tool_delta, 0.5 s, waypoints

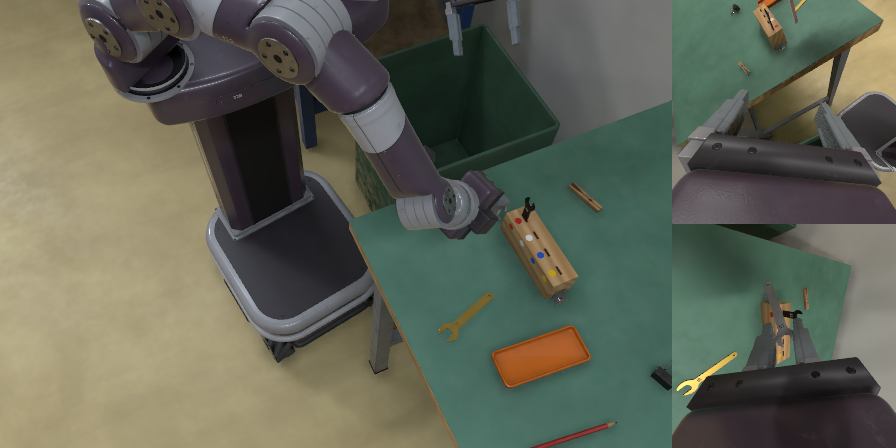R 223 860 513, 57 72 40, 58 -69 43, 27. L 249 837 843, 14 63 -76, -89 41 18, 94. Camera 1005, -2 87 49, 100 3 0

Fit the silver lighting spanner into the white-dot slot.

R468540493500497412474 L500500500500500500500
